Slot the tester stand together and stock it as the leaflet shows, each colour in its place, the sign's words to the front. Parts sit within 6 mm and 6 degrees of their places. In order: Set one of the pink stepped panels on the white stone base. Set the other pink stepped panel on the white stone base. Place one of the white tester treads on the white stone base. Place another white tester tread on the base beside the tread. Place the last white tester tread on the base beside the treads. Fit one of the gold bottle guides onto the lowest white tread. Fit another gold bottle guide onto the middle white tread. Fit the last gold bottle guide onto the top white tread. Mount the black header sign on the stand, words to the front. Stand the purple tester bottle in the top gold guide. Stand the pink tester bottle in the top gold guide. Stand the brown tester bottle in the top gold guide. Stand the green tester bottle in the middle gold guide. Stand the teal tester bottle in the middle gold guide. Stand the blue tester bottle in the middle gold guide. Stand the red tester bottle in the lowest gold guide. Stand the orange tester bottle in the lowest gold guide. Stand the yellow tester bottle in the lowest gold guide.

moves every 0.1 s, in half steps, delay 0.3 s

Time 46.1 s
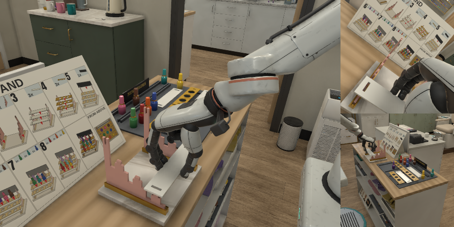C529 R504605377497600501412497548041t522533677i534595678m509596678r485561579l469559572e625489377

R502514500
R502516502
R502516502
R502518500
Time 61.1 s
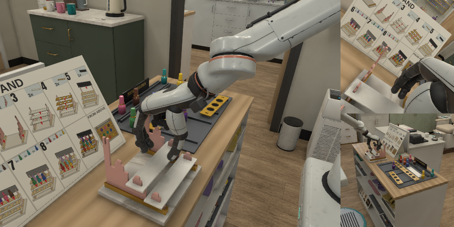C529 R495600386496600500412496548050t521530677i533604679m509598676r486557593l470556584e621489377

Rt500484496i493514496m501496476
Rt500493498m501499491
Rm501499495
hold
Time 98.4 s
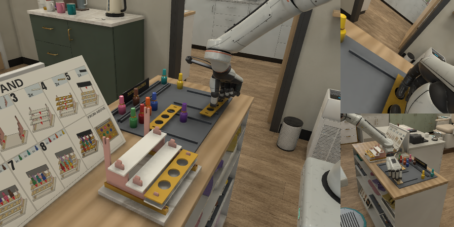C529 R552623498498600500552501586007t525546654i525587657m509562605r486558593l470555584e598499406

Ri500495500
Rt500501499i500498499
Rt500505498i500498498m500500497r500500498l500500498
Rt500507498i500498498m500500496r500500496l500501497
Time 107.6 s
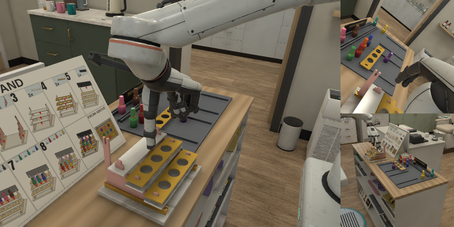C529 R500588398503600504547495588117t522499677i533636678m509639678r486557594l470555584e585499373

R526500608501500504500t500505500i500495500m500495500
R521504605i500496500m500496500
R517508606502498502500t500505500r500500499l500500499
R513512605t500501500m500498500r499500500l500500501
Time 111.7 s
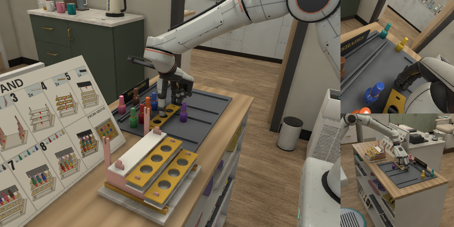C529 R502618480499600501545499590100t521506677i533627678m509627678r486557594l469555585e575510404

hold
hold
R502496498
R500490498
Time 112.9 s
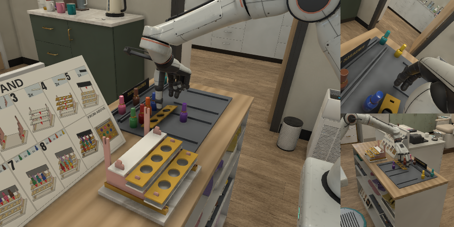C529 R500611481499600502544499590100t521506677i533627678m509627678r486557594l469555585e575510404

hold
Rt500498500i499504500m500493498
Rt500491501i495511501m498469487
Rt500484500i492513500m498441456
Rt500483499i491516498m500446437
Rt500488498i492511497m501469444
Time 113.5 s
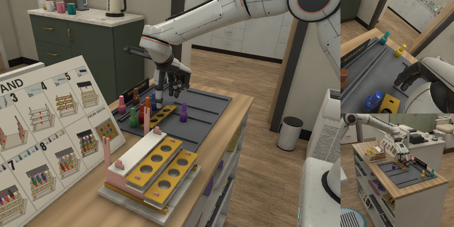C529 R500611481499600501544499590100t521505677i533629678m509623677r486557594l469555585e575510404

Ri497507498m501492476
Ri498502499m501498491
Rm501500496
hold
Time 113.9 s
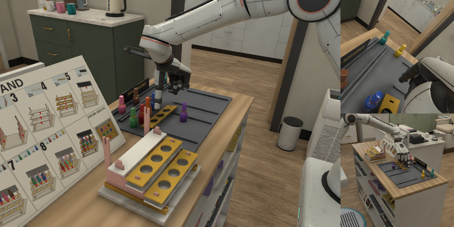C529 R500611481499600501544499590098t521486676i522648676m508562611r486557594l469555585e575510404

hold
hold
hold
hold
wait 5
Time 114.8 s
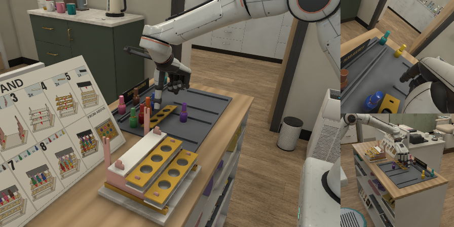C529 R500611481499600501544499590099t521485675i521649676m509562605r486557594l469555585e575510404

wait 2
R500498498t500505501i500487502
R501498496498500498500t500510501i500482502
R501498496t500512501i500483501
R501498496498500498500t500513500i500488500
R501498496t500512500i500488500
R498498498498502500500t500512500i500487500
R498498498498502498500t500512500i500487499
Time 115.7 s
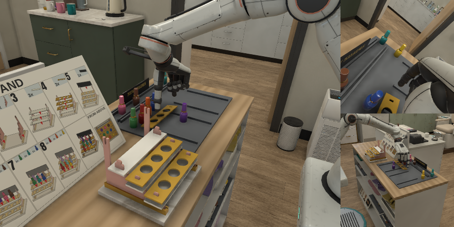C529 R499611481500600501544499590081t521494677i521631678m509562605r486557594l469555585e575510404

R501498496498500498500t500512500i500488490
R501498496t500511500i501488483
R501498496498500500500t500509496i502489481
R501498496498500498500t500509490i502490488
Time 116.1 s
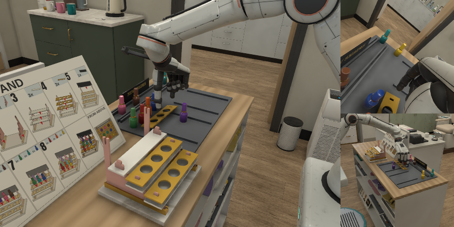C529 R499610480502600500545500589058t521509677i522616678m509562605r486557594l469555585e574511404

R501498496498500498500t501510482i502489495
R499498496i501490499
R499498496498500498500t501508488i500495500
R501498496496500497500t502511494i501495500
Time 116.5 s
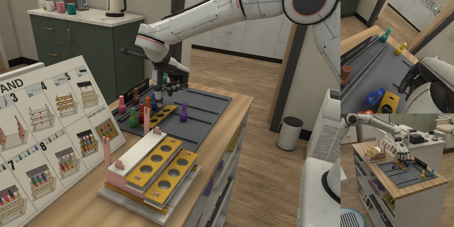C529 R499610479503600499545500589037t522523673i523600657m509562605r486557594l469555585e573511404

R501500496496500497500t502510497i501496500
R499498496t501508499
R497498495498500498500i500498500
R499498494496500497500
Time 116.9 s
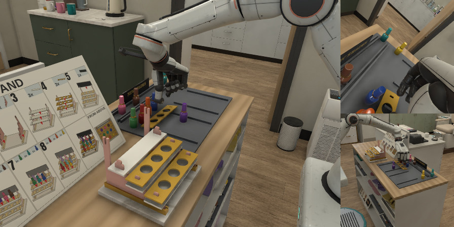C529 R498610478505600497545501589021t523534656i524591657m509562605r486557594l469555585e572512405

R499500494496500497500t500502500
R499498496t500504500
R499498496498500498500t500499500
R499498494496500497500t500502499i500497499m500500499r500500498l501500499
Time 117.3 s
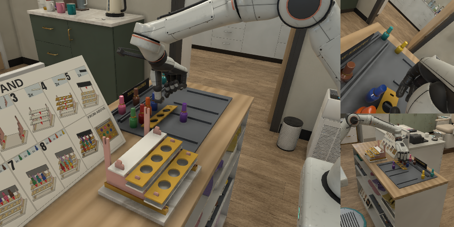C529 R498610477507600495545501589011t524542655i525587657m509562605r486557594l469555585e571513405

R499498494496500497500t500502500i500499500m499500500r500500499l501500500
R501498494t500503499i500498499l500500499
R499498496498500498500t500502500i500501500m500500501r500500501
R499498496
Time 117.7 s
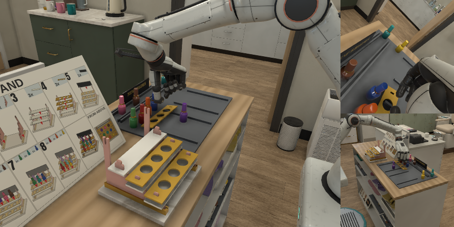C529 R497610476509599493545502589010t524543655i525587657m509562605r486557594l470555585e570514405

R501498496498500498500l501500500
R501498496
R500498498498500500500
R500498498498500500500
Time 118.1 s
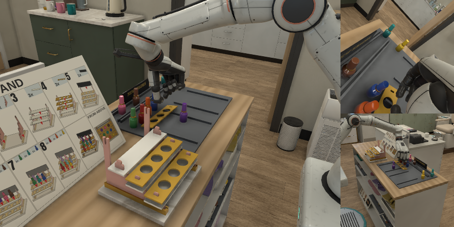C529 R497610475510599492545502589006t524546655i525587656m509561605r486557594l469555584e569515405

R500498498498500498500
R501498496498500498500
hold
R500498498498500500500
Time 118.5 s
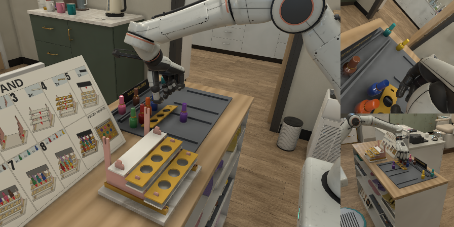C529 R497610474511599491545503589006t524546655i525587656m509562606r486557594l470555584e568516405

R501498496
R501500496498500498500
hold
R500498498
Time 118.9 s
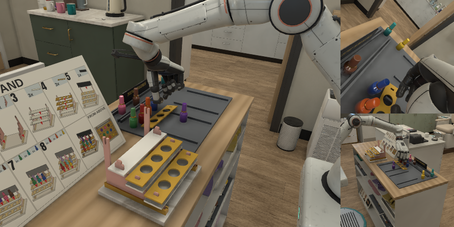C529 R497610473513599490545504589006t524546655i525587656m509562606r486557594l470555584e568517406

R500498498498500500500
R502506498
R502516500
R502518500
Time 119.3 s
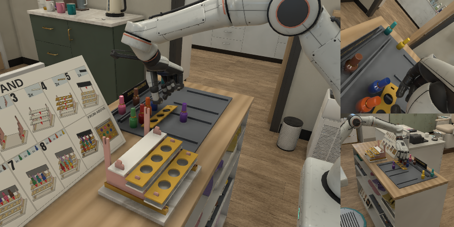C529 R496610473514598489545504589006t524546655i525587656m509562606r486557594l470555584e567517406

R502516498
R502516498
R502516500
hold
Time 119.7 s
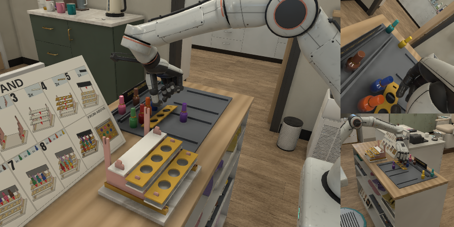C529 R496613473514598488545504589006t524546655i525587656m509562606r486557594l470555584e566519406

hold
R502498498
hold
R502500498
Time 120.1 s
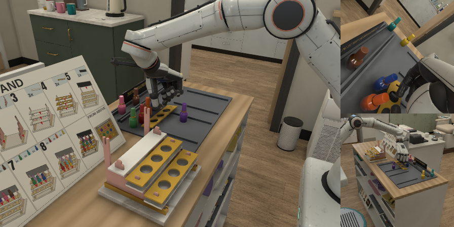C529 R496617473514598488545504589006t524546655i525587656m509562606r486557594l470555584e565519406

R502510498
R504522499500502498500
R507528497
R507526497
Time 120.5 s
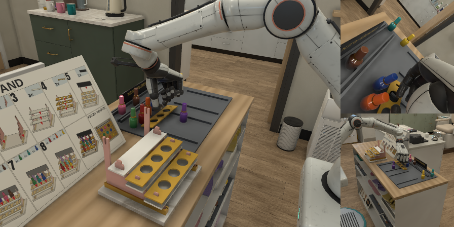C529 R496617473514598488545504589006t524546655i525587656m509562606r486557594l470555584e566519406

R504514499
hold
hold
Rt500503500i500498501
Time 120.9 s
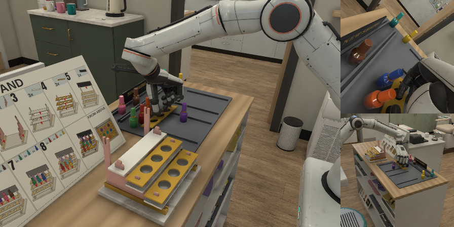C529 R497622472515598488546504589006t524546655i525587656m509562606r486557594l470555584e564521407

Rt500505500i500496501
Ri500496500
R502500498498500500500t500504500i500495500
Rt500503500i501495500
Rt500500499i500497499m500500499r500500499
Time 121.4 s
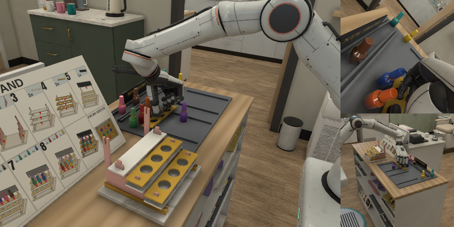C529 R497623472515598488546504589003t524549655i525585657m509562606r486557594l470555584e564521407

Rt501505496i501493496m500500496r500500496l500501497
Rt501510494i502490493m500499495l501500496
Rt501512494i502490494m500500495r500500496l501501496
Rt501513494i502489494m500500495r500500496l501501496
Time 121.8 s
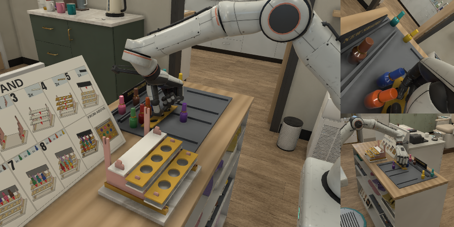C529 R497623472515598488546504589000t524551655i526582658m509561605r486557594l470555584e564521407

Rm500500495r500500496
Ri502488494m500500496r500500496l500501497
Rm500500496r499501496l500501497
R502492500m500500496r499501496l500501497
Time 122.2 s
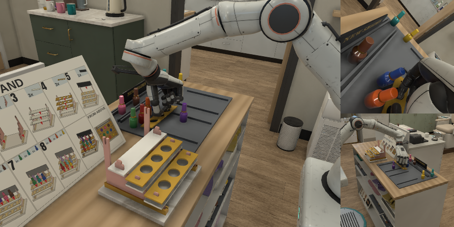C529 R497623472515598487546504589000t524550654i526582657m509561599r486557589l470556580e564521407

R502466500m500500496r500501496l500501497
R502436498
R503416495m500501497r500502497l500501498
R506414489
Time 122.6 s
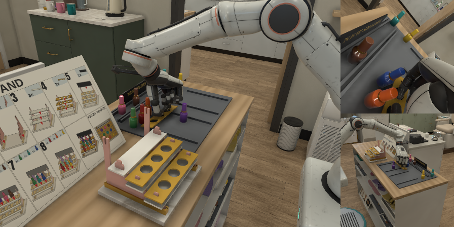C529 R497623472515598487546504589000t524550654i526582657m509561594r486558584l470558576e564521407

R511414476500500500500
R518414461m500502499r499502499
R527428440502500502500
R535446423504500503500
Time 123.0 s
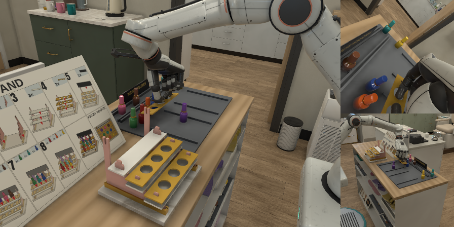C529 R498607471515598488546504589001t524550655i526582657m509562590r486559580l469559573e568516405

R541466411504500503500
R543482401501500504500
R541494400501502504500
R540502396502502502500
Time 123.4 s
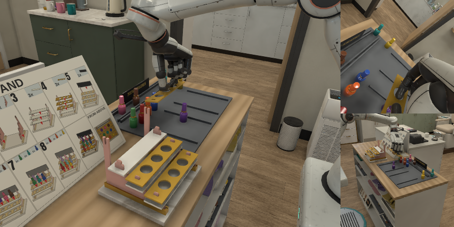C529 R503591459512599490546504589002t524550655i526582657m509564589r486561580l469559573e578505397

R530506396502502502500
R518506394502502502500
R498506393503500505500
R477508397503500505500
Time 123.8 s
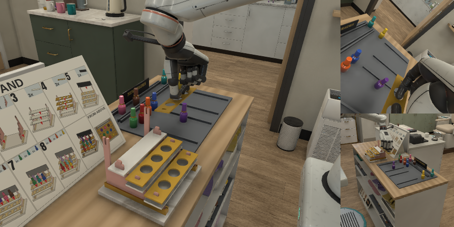C529 R512589438508599492546503589002t524550655i526582657m509564589r486561580l469559573e592496386

R455508405501502504500
R436508415501502504500
R423508429501500504500
R418508442501500506500
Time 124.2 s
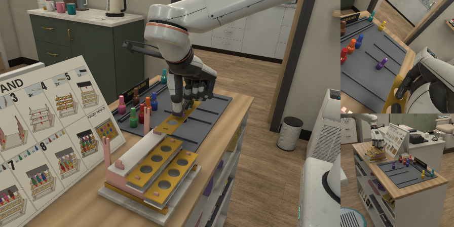C529 R511591415504600496546501589002t524550655i526582657m509564589r486561580l469559573e596494379

R426506456
R442504467499500506500
R467502483
R491500496499500504500
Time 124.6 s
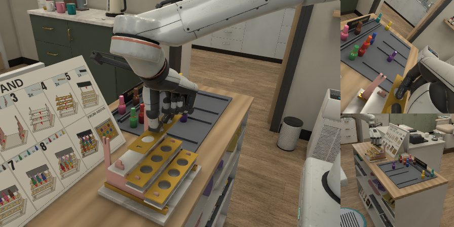C529 R495592399501600499547500588002t524550655i526582657m509564589r486561580l469559573e582500375

hold
R502498500
R502500500
R502510502499500504500
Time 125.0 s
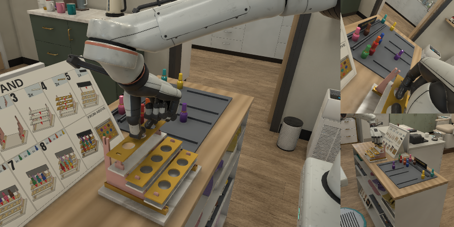C529 R487593394499600500548501588002t524550655i526582657m509564589r486561580l469559573e576504373

R503518505497502504500
R503516505497500504500
R502510502500500502500
R502508500
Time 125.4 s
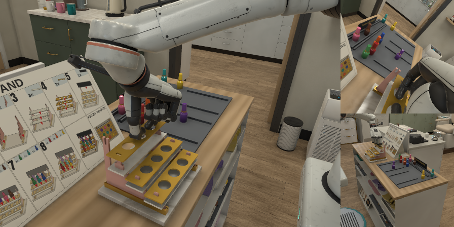C529 R487594394498600499548502588002t524550655i526582657m509564589r486561580l469559573e576504373

R502508500
R504508501
R504508501
R502508500
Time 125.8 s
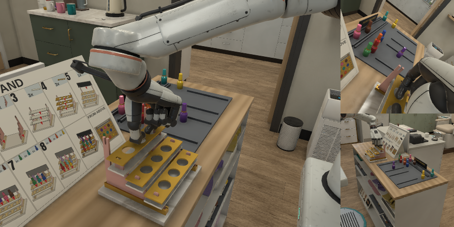C529 R486597394496600498548503588002t524550655i526582657m509564589r486561580l469559573e576504373

R502506500
R504502501
hold
hold
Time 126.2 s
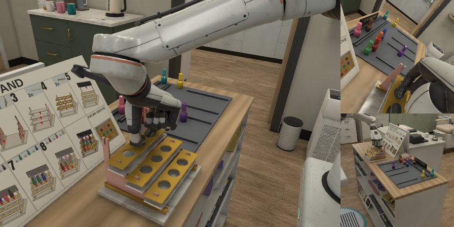C529 R486600394496600498548503588002t524550655i526582657m509564589r486561580l469559573e575505373

hold
hold
R504498503
hold
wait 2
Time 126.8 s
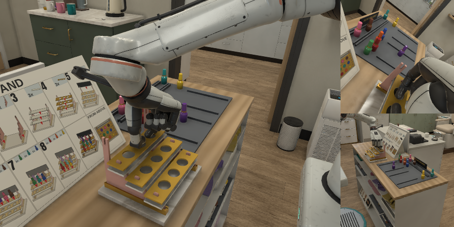C529 R487600394496600498548503588002t524550655i526582657m509564589r486561580l469559573e575505373

Rt501507497i501494497
Rt501500500i500499500
Rt500499500i500501500
Rt500498500i500502500
Rt500497500i500503500
Rt500496500i500504500
Rt500498500i499503500m500498507r500498505l500500503
Rm500499508l501497507
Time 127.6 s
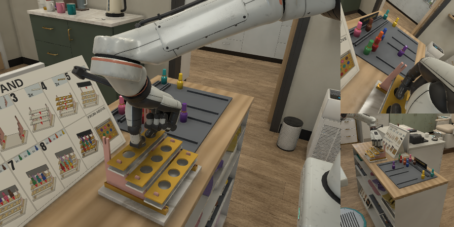C529 R487600394496600498548503588004t524549655i526583657m509564589r486561580l469559573e575505373

Rm500499508r500496506l500498505
Rm499500509r500498507l501497507
R504484501m499500503r500499506l501499506
R504456503m500500503r500500506l501498504
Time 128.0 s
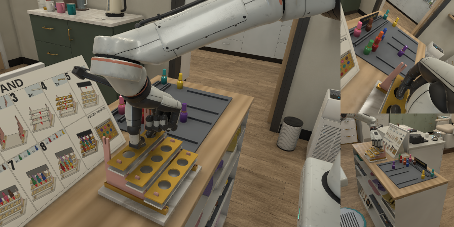C529 R487600394496600498548503588007t524546655i525587657m509563596r486559584l469557577e575505373

R503428505m500500503l501500502
R502414509m500499505r500500503l501500501
R502418509m500500503
R502430509m500500502l500500501
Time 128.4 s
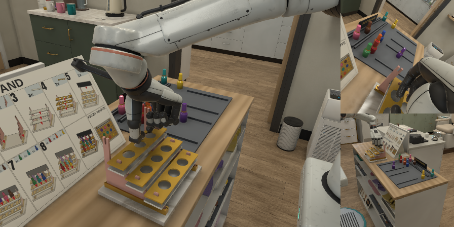C529 R487594395496600498548503588007t524546655i525587657m509562601r486557592l469555583e577504373

R503454505
R502480502
hold
hold
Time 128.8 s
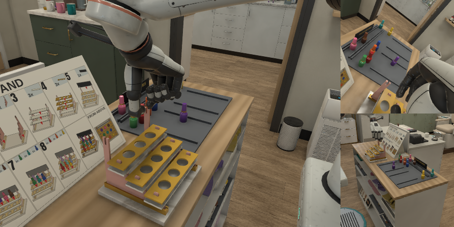C529 R487578396496600498548504588007t524546655i525587657m509561605r486557594l470555585e580502374

hold
R504498501t500499502i500502503m500500502
Rt500490511i498514514m499501516
Rt499469521i499535521m498514544
Rt499451520i503550517m496551566
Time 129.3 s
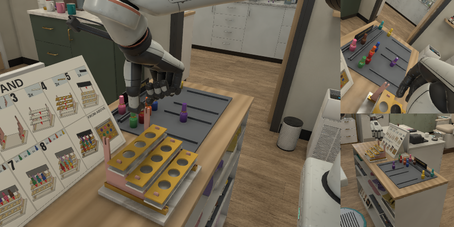C529 R487577396496600498548503588007t524546655i525587657m509561605r486557594l469555585e580502374

Rt499454510i509543506m500581554
Rt499470500i505523499m501572527
Rt498486497i507509498m503539505
Rt499493498m502514499
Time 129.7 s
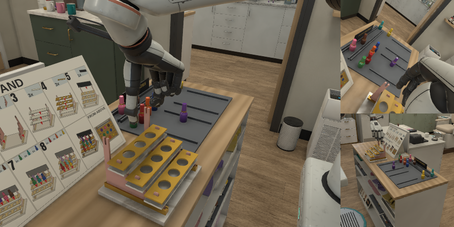C529 R487577396496600498548503588083t523507678i525633680m506590665r486557594l469555585e580502374

hold
hold
Rm500501500
hold
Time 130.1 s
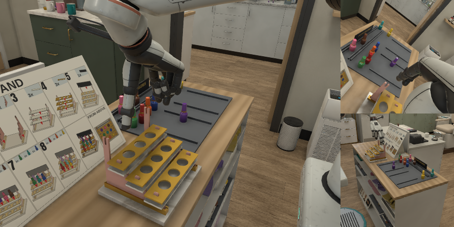C529 R487577396496600498548503588136t522485675i534647678m509647678r486557594l469555585e580502374

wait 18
R498498518502494500500t500507501i500498500m500498500
R492500537502486502500t500512501i500492500m500492500
R488500547502484502500t499516501i500489500m500487500
R487500550504482501500t499513500i500492499m500487500
R487502552506480501500t500513500i500491499m500487500
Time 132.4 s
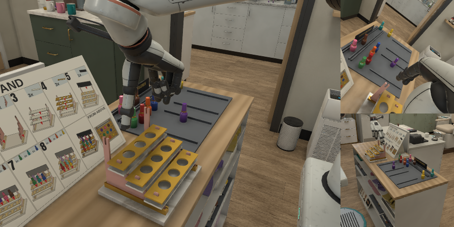C529 R486577398496600499546502589136t522486675i534646678m509649678r486557594l469555585e580502374

R486502556505480503500t500514500i500488500m500488500
R487502561505478503500t500516500i500488500m500488500
R487502563505478503500t500514500i500487500m500488500
R487500563505478503500t500511500i500488500m500488500
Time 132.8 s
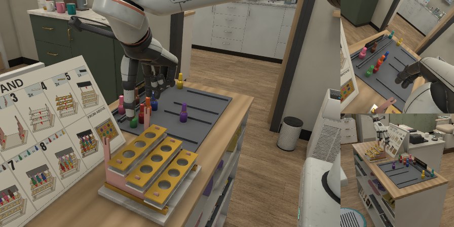C529 R483578408496600501534501594108t521504676i534634678m509633678r486557594l469555585e581501377

R489502563505478503500t500509500i500488500m500488500
R489504561505480503500t500508500i500488500m500488500
R489504563507478504500t500508500i500488500m500488500
R491504563507478504500t500508500i500488500m500488500
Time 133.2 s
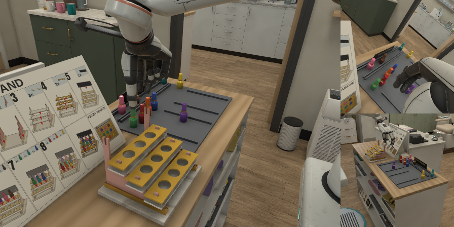C529 R479579422495600503517498599075t521521676i534617678m509618678r486557594l469555585e583500380

R493504564505478503500t500508500i500488500m500488500
R491504563505478503500t500509500i500488500m500488500
R491504561505480503500t500509500i500488500m500488500
R495506554505480503500t500510500i500495500m500490500
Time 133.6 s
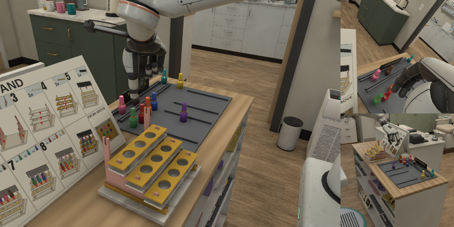C529 R476580436493600506501494600050t521531677i534602678m509603678r486557594l469555585e585499384

R498506551505478503500t500509500i500495500m500495500
R496504548505478505500t500503500i500497500m500497500
R496504546505480505500i500499500m500499500
R498504547507478504500t500504499i499497499m500497499r500500499l501500499
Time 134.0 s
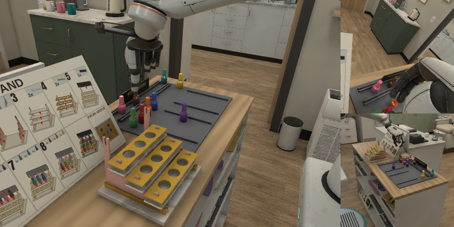C529 R473582449491599507484491598025t521542677i534588678m509588678r486557594l469555585e586499388

R499504545505478503500t500502500i500499500m500499500r500501500l501500500
R499506545505480503500t500503499i500498499m500499499r500500499l500500499
R498506549505478503500t500506498i500496499m500497499r500501496l500501497
R498506549505478503500t500499500i500501500m500501500r500500501l500500501
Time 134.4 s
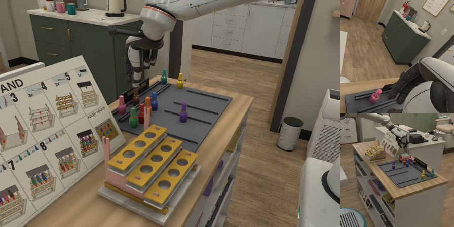C529 R471583459488599510468487594018t521546676i534586678m509585678r486557594l470555585e588498391

R500506547505478503500t500498501i500501501m500502501r500500501l501500501
R500508547504478503500
R500508547504478503500
R500506549505478503500
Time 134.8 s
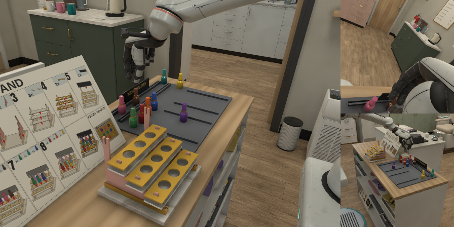C529 R470585470486598511453484587010t522551675i533583677m509582677r486557591l470556583e589499395

R500506549505480503500
R502508549504480503500
R502508549504478503500
R502508547505478503500
